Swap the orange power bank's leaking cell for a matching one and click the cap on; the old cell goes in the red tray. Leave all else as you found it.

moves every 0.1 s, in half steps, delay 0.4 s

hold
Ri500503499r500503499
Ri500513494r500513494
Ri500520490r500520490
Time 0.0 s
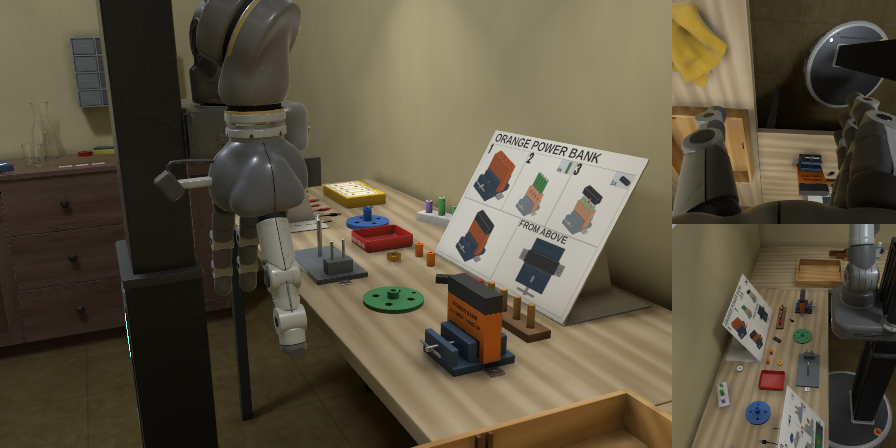C516 R481569407500600500464500593152t500408676i530590678m500590678r470590678e485424470

Ri500528483r500528483
Ri500521485r500521485
Ri500511491r500511491
Ri500505496r500505496
hold
Rt500501500i500507494m500499500r500507494
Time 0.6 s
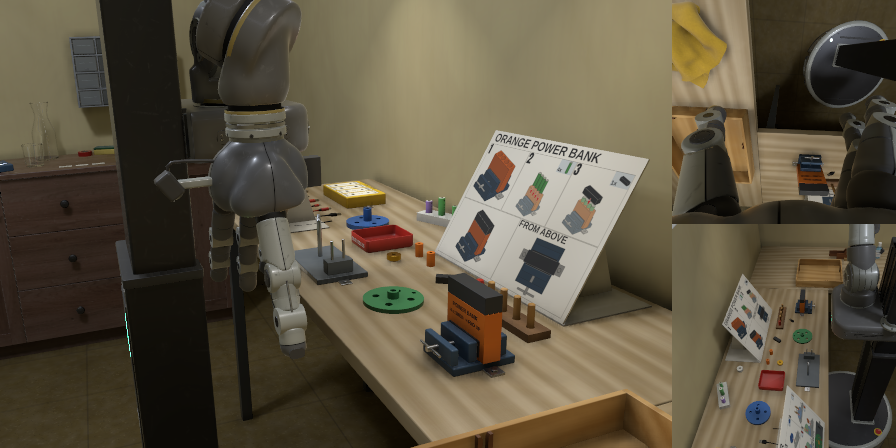C516 R481569407500600500464500593152t500407676i530616665m500590678r470616665e485424470

R505500504500490500500t500509500m500491500
R513500513500474500500t500512500m500488500
R523502521500456500500t500511499m500489499
R532502527500440500500t500509499m500490499
R538502533501428502500t500507500m500489500
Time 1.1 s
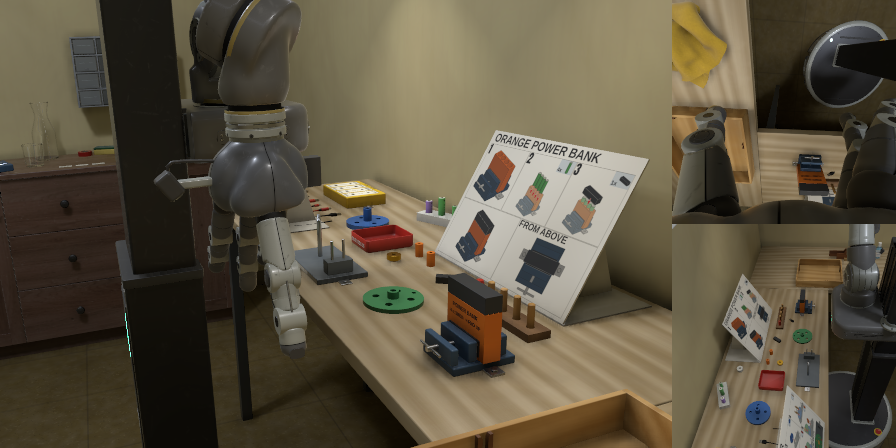C516 R481569407500600500463500593152t500408676i530623659m500589678r470623659e485424470

R543502537501420502500t500507500m500488500e489488512
R544504539500418500500t500507500m500488500
R544504539502418499500t500507500m500488500
R544502539502418499500t500508500m500488500
R544502539500416500500t500508499m500488500
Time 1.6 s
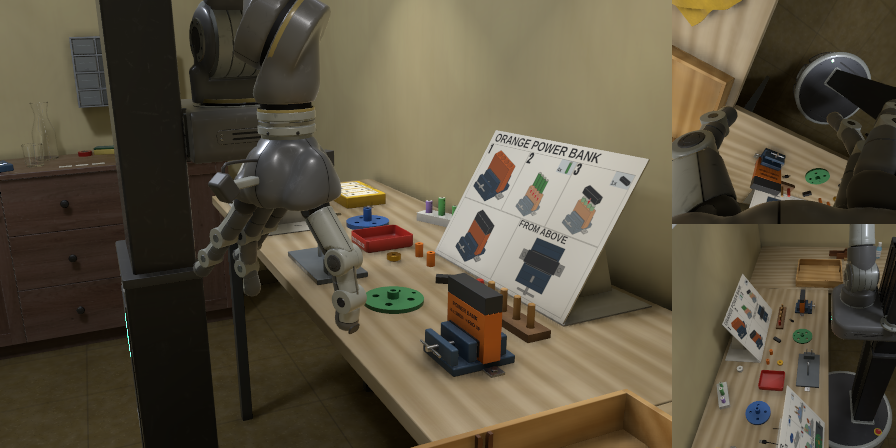C516 R489570414499600500420499560123t500424676i530625657m500570678r470625657e484422472

R544504539500416500500t500509500m500488500
R544504539500418500500t500509500m500488500e494496506
R544502539500418500500t500510500m500495500e493496504
R544502539500418500500t500510500m500496500e498498504
R544502539500418500500t500510500m500498500e501498502
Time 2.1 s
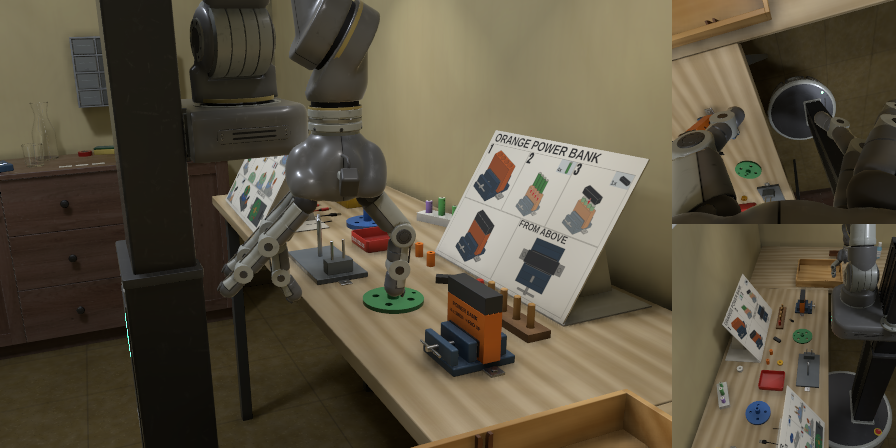C516 R501571425499600499402499482094t500434676i530625657m500551678r470625657e482419475

R544504539501418502500t500509500
R544504539500418500500t500500499m500498500
R544504539500418500500t500507499i500498502m500485497r500498502
R541502538500418500500t500504500i500500499m500499500r500500499
R541502538502418499500t500505500e496504493
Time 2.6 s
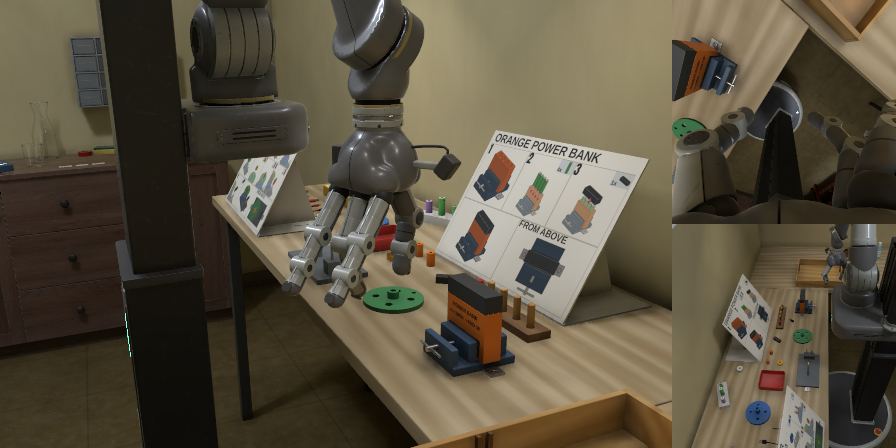C516 R513572435499600498445498416072t500448676i530625657m500543678r470625657e482418477

R543504537502416499500t500504500i500501499m500500501r500501499e495506489
R543504537500416500500m500503500e502508489
R544502539500418500500i500503497r500503497e505506490
R544502539500418500500i500504496m500504500r500504496e505508490
R544504539501418497500i500504496r500504496e506510487
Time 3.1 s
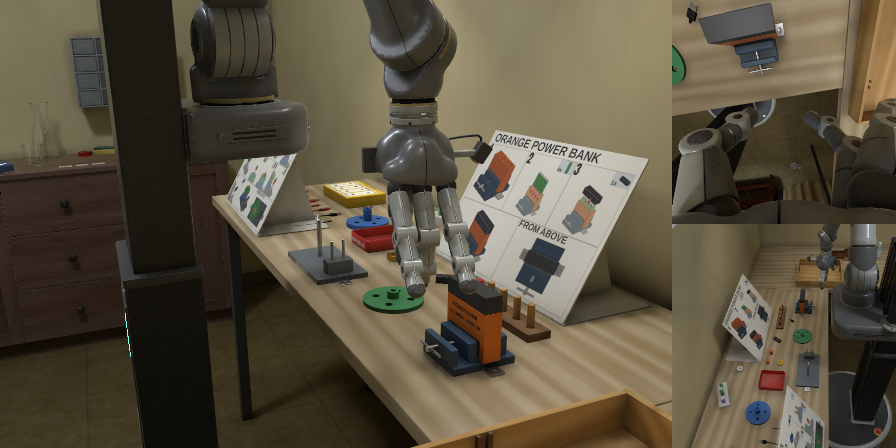C516 R525573446501600498523498403062t500454676i530621660m500539678r470621660e483419477

R544504539501418497500e506512484
R543502537500418500500e507514481
R543502537500418500500
R541504535502422499500
R535504532502430499500
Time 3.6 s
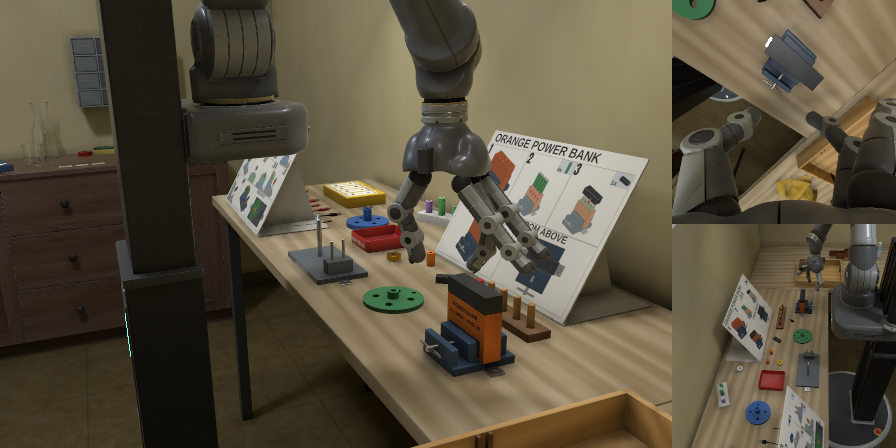C516 R538574457503600498587497451062t500456676i530621661m500541678r470621661e485421474

R528502522499444498500
R520500516499460498500
R511500510500478500500
R506500506500492500500
hold
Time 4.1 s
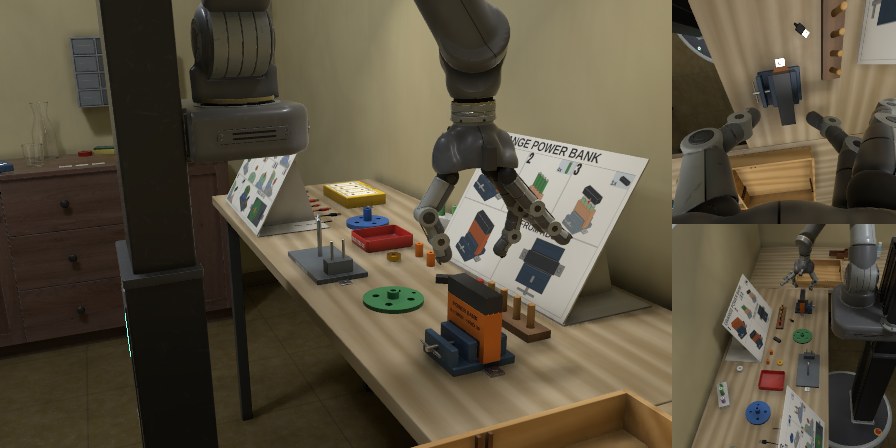C516 R549574466503600501597497522062t500456676i530621660m500541678r470621660e488425469

hold
R497504499i500504496m500499500r500504496
R494518494t500505500m500495500
R492534491
R492550491i500504496m500495500r500504496e521530473
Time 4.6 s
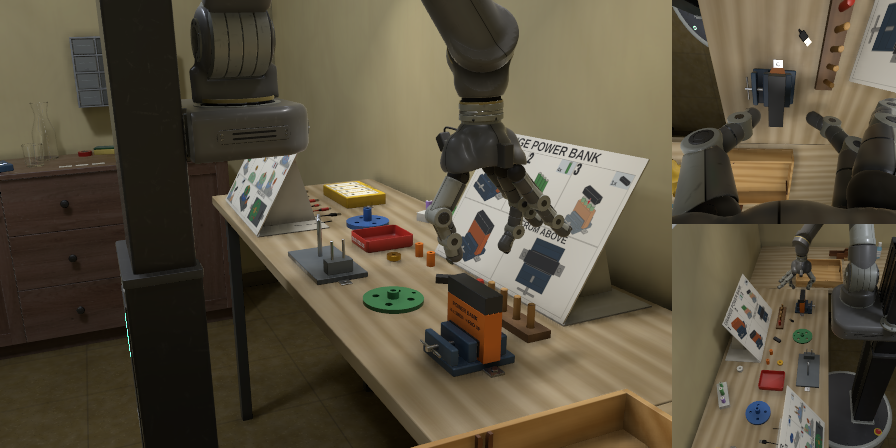C516 R551574468503600501593497537062t500456676i530621660m500541678r470621660e489426468

R492560491t500505500m500495500e528536473
R496552493t500505500m500495500e531530485
R500538500500498500500m500495500e526522493
R501518502t500505500m500495500
Rt500505500m500495500
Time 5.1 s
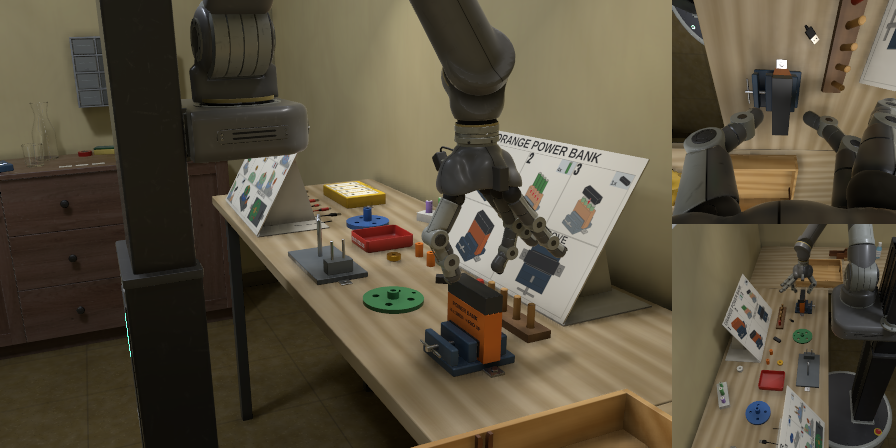C516 R549583466503600501593497536053t500460676i530620661m500536678r470620661e492430465

Rt500505500m500495500
R498500501t500505500m500496500
Rt500505500m500496500
Rt500504500m500496500
Rt500504500m500496500
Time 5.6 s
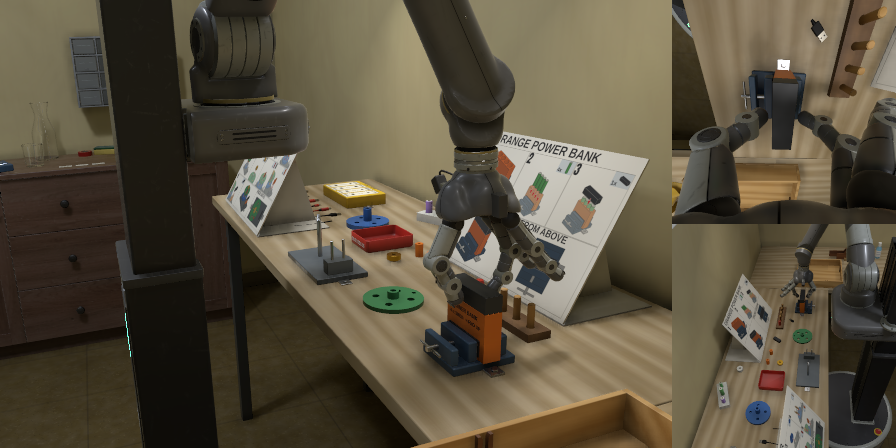C516 R549590466503600501593497537039t500467676i530620661m500529678r470620661e498436462

Rt500504500m500496500
Rt500504500m500499500
Rt500504499i500504496m500493498r500504496
Rt500515494i500501499m500476490r500501499
Rt500525489i500498502m500462480r500498502
Rt500527488i500495504m500459478r500495504
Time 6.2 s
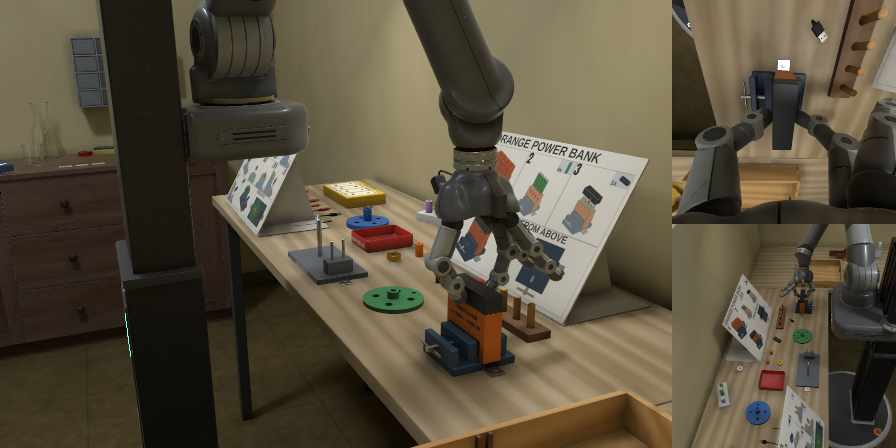C516 R549590466503600501593497537026t500473676i530620661m500523678r470620661e498436462

Rt500528488i500494505m500459478r500494505
Rt500527488i500493505r500493505
Ri500494504r500494504
hold
hold
R500496500
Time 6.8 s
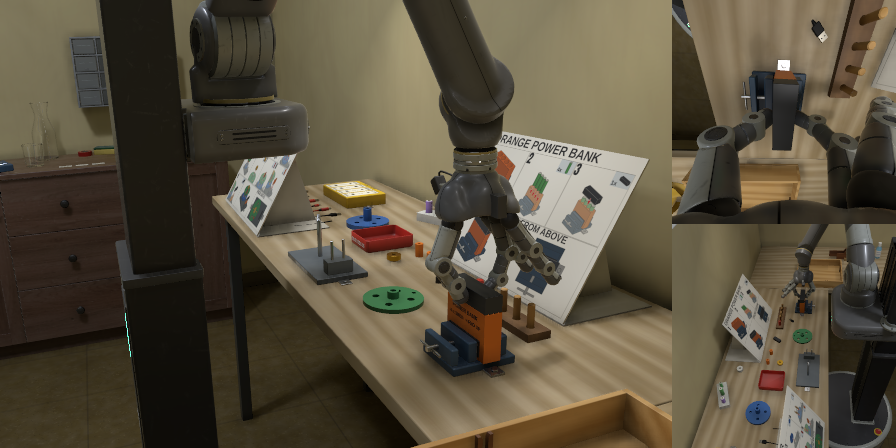C516 R549591466503600501593497537022t500476675i530614666m500521677r470614666e498436462

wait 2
R500490500
R500486500
R500484500
R500486500i500504498r500504498
R500476500
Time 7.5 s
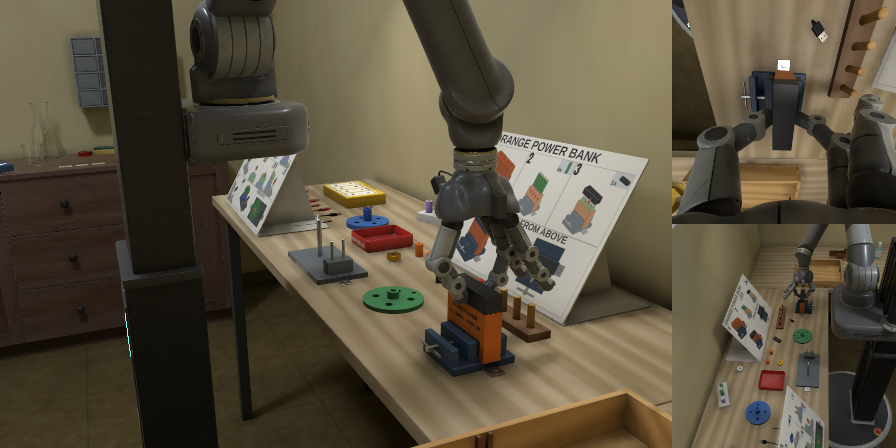C516 R549591466503600501593497537022t500476675i530604673m500521677r470604673e498436462

R502464499
R513452491
R531450482i500499501r500499501
R559468467
R582490457
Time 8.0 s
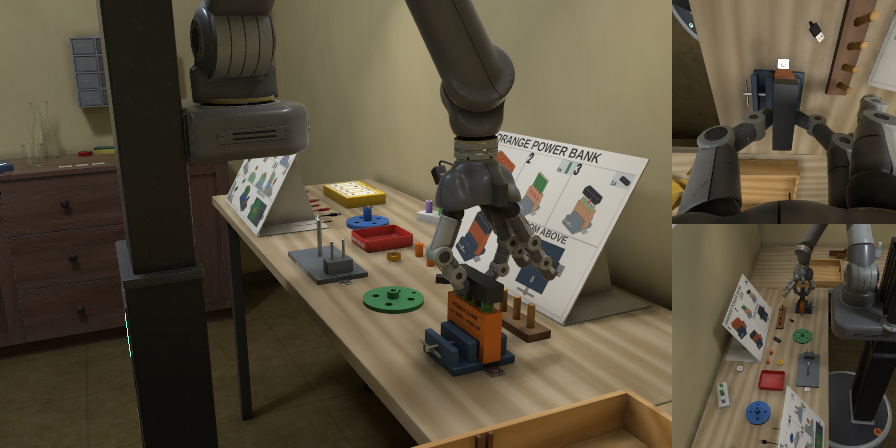C516 R549586466503600501593497537022t500476675i530606671m500521677r470606671e495433464

R591502454i500501499r500501499
R590510452e542556469
R579532457
R566558463i500497502r500497502
R546580475
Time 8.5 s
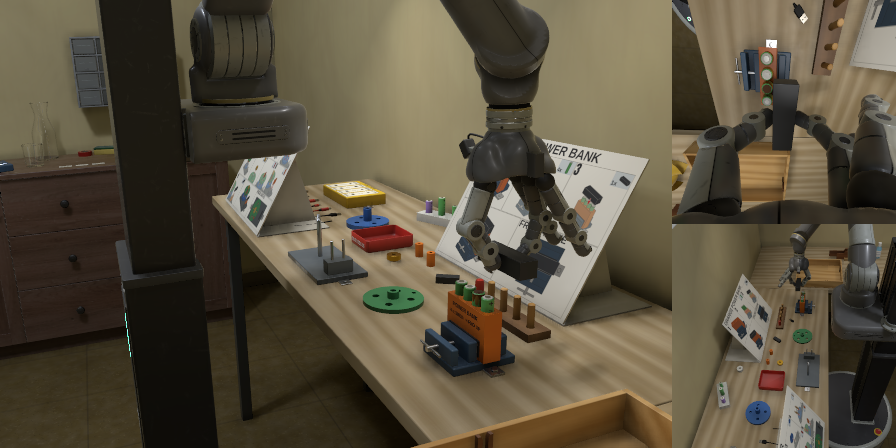C516 R561576459503600501593497537022t500476675i530606671m500521677r470606671e494433462

R523594488
R507592496
R500582500i500501499r500501499
R498566501e517542489
R498550501i500500499r500500499
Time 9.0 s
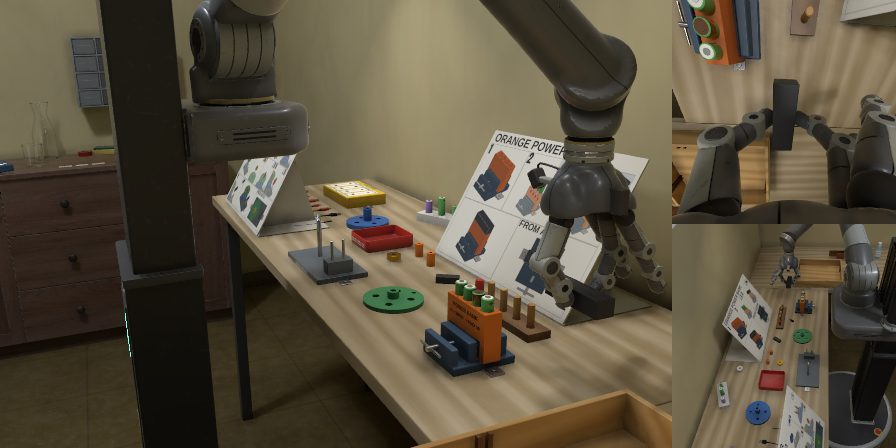C516 R581588448502600502593498537022t500476675i530605672m500521677r470605672e507452455

R500534500i500498501r500498501
R498524501i500496502r500496502
R498512501i500494503r500494503
hold
hold
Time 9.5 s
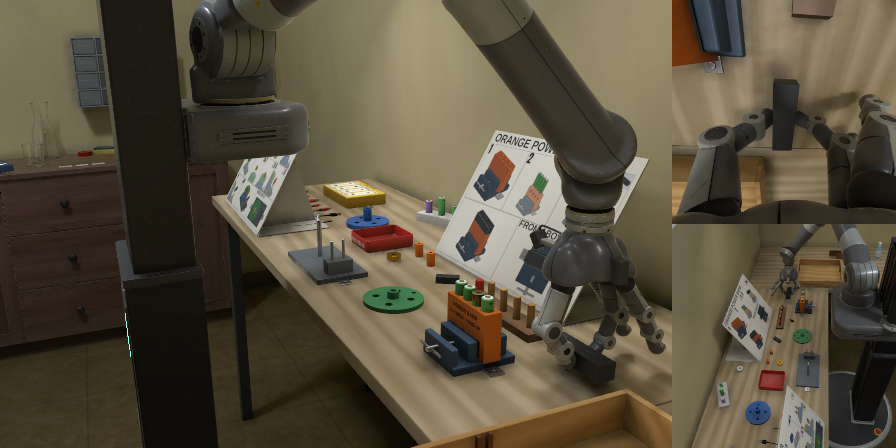C516 R582609448502600502593497537022t500476675i530604672m500521677r470604672e515466452

R500500500i500497501r500497501
hold
Ri500497501r500497501
hold
R500502500
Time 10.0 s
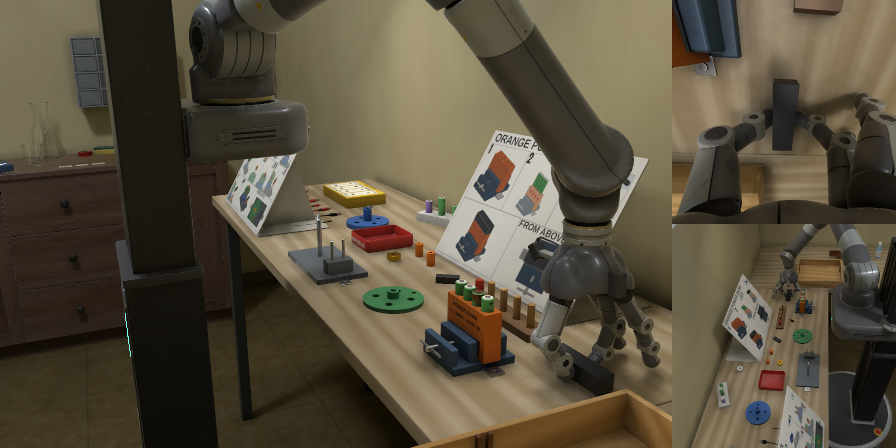C516 R582612448503600501593497537022t500476675i530597676m500521677r470597676e516468452

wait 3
Rt500514495m500478491
R500502500t500501500m500499500
Rt500498500m500501500
Rt500497500m500502500
Rt500496500m500502499
Rt500491501i500509496m500508500r500509496
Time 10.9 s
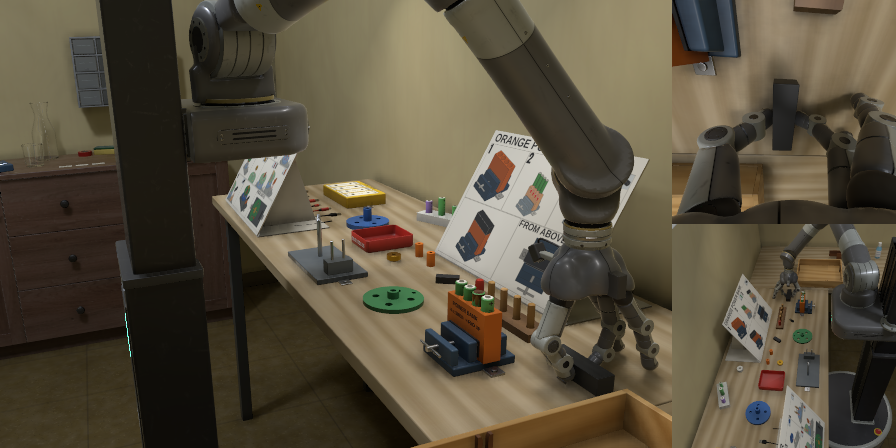C516 R582612448503600501593497537022t500476675i530595676m500521677r470595676e516468452

Rt500486501i500517491m500512500r500517491
Rt500484501i500517490m500509501r500517490
Rt500486501i500516489m500505500r500516489
R498488501t500489501i500514489r500514489
R498466501t500492501i500511492r500511492
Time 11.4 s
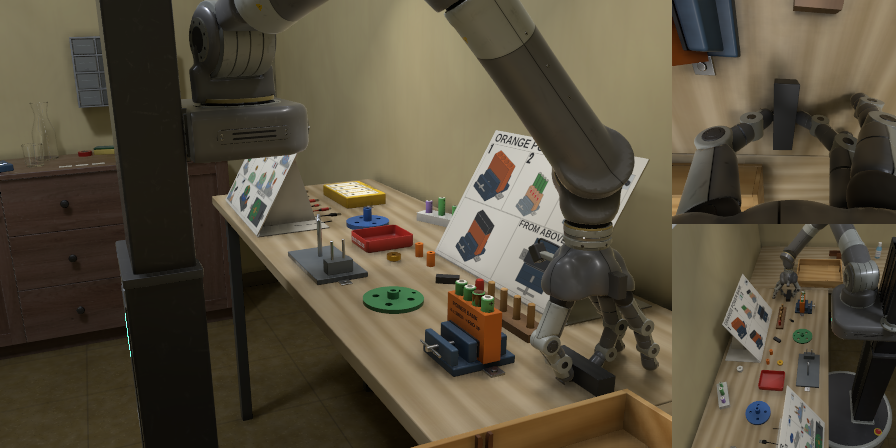C516 R582613448503600501593497537031t500472675i530596676m500526677r470596676e516468452

R500440500t500502500i500507495r500507495
R500420500t500506500
R495406503t500507500i500501499r500501499
R484400508e455430512
R462412522e448428514
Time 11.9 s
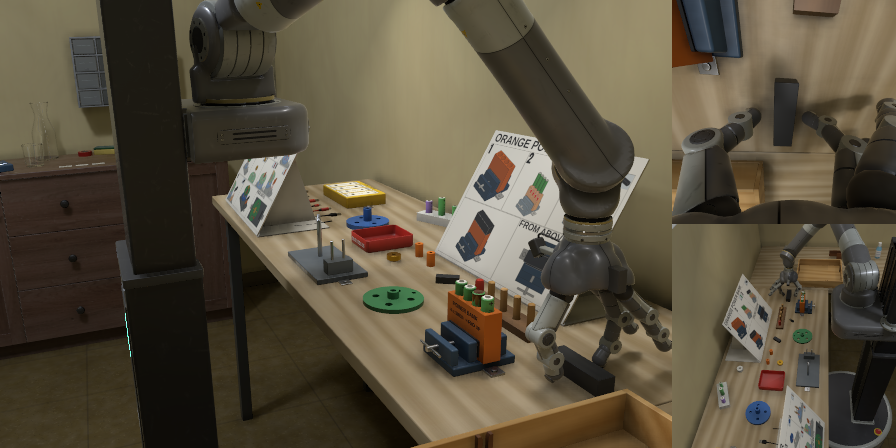C516 R582609448503600501593497537057t500455676i530621660m500535678r470621660e515466452

R438432533
R421458543
R411482550
R412496549
R423500542
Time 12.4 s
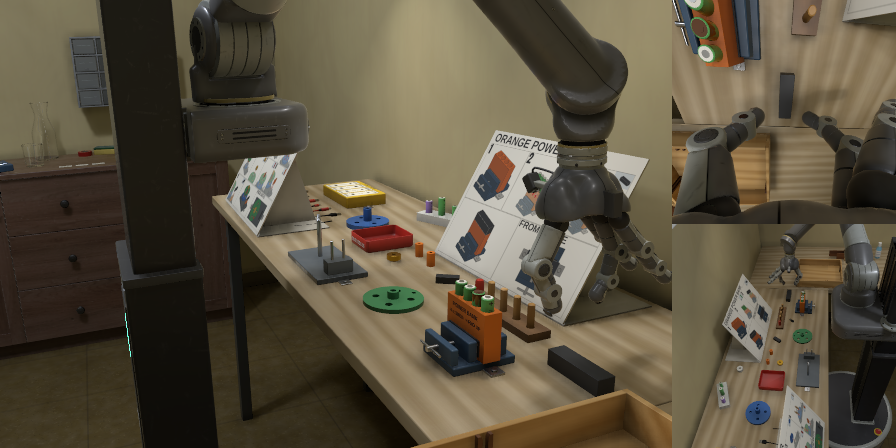C516 R578585450504600501593496537051t500461676i530623659m500536678r470623659e504447456

R441500533
R457500522
R477502512e486494500
R490502506e492500495
R497500502
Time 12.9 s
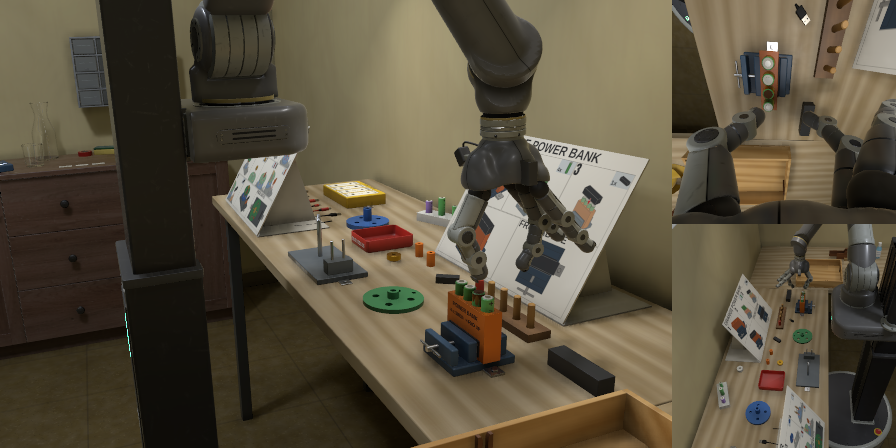C516 R555579462504600501593496537051t500462676i530623659m500536678r470623659e493431464

hold
hold
R503512493t500506500m500496500
R504526488
R504538488t500506500m500496500
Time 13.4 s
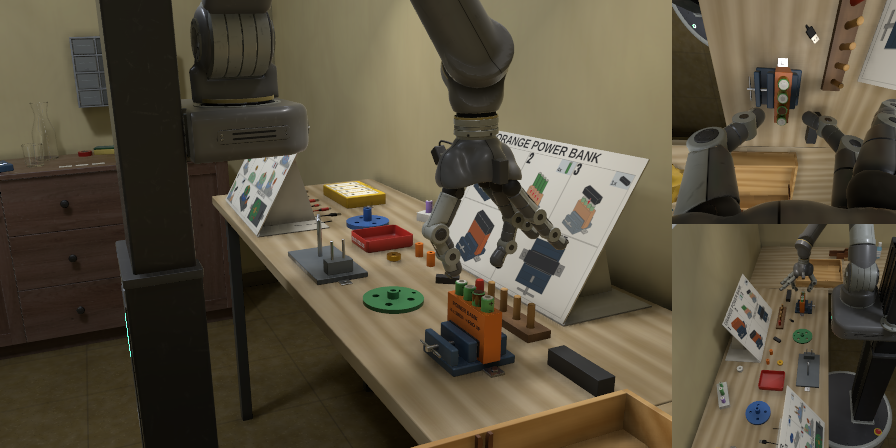C516 R549579466503600501593497537050t500462676i530623659m500536678r470623659e490429465

R504542491t500506500m500496501
R502538496t500506500m500496501
R502528499t500506500m500495500
R500514500t500506500m500494500
Rt500506500m500494500
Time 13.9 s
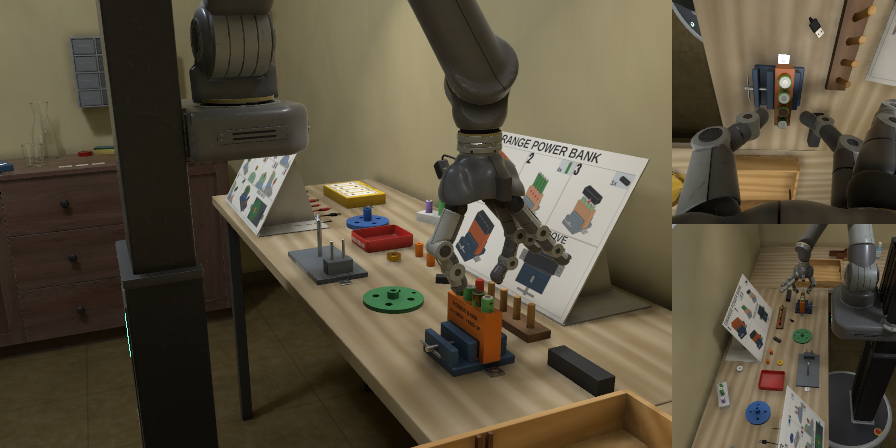C516 R550586464503600501593497537041t500468676i530623659m500532678r470623659e493433463

Rt500505500m500494500
Rt500505500m500494500
Rt500505500m500494500
Rt500505500m500494500
Rt500501500m500494500
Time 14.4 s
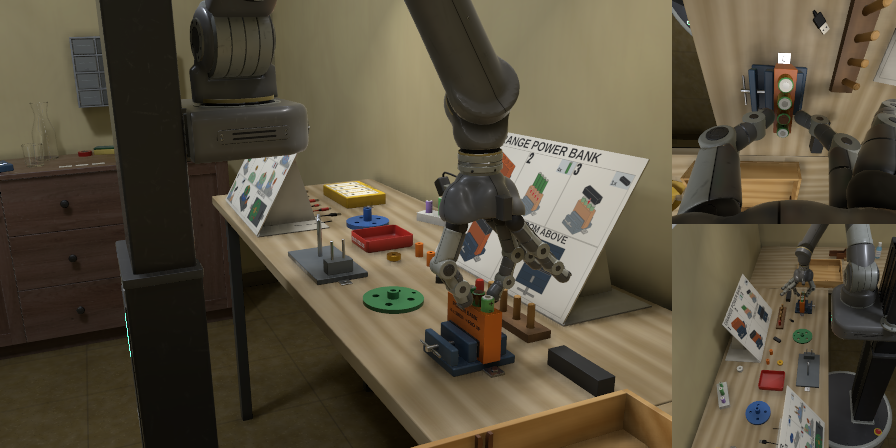C516 R550591463503600501593497537025t500476676i530623659m500524679r470623659e497437461

Rt500503499m500494498r500502498
Rt500509496i500499501m500486494r500499501
Rt500515494i500495504m500479490r500495504
Rt500516493i500491507m500478489r500492507
Rt500517493i500491507m500477489r500491507
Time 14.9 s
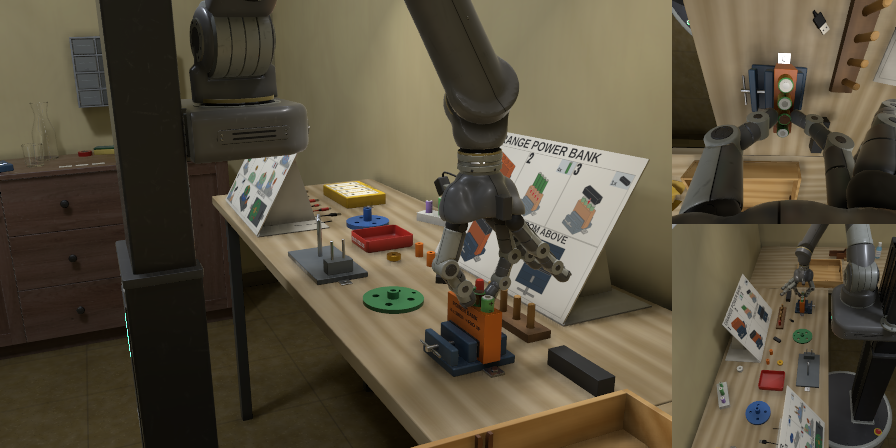C516 R550591463503600501593497537015t500480676i530623659m500518679r470623659e497437461

Ri500492506m500477490r500492506
Rt500516494i500492505r500492505
R500496500i500493505r500494504
R500480500i500493504r500494504
R498460501i500494503r500494504
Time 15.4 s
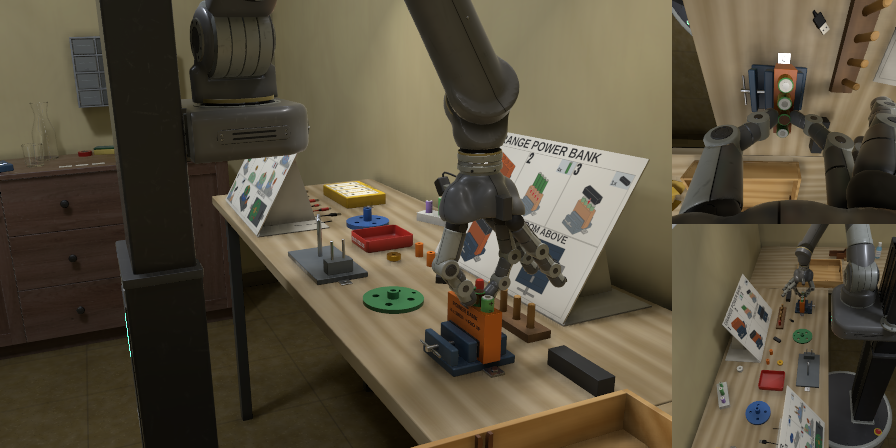C516 R550591463503600501593497537012t500481676i530614666m500516678r470614666e497437461

R498444501i500498501r500496502
R499434503i500496502r500499500
R499426513500498500500i500496502r500499500e453460523
R498426530500494500500i500496502r500497501
R497450562501484502500i500497501r500495502
